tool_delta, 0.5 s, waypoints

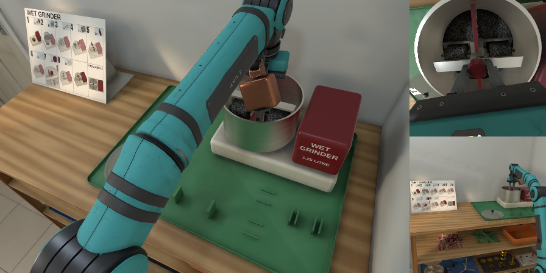R 99 476 551, 0 100 0, 94 0 -33, 35. Base. Camera 667, -8 75 66, 99 10 0

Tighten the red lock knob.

R500499500500500438515
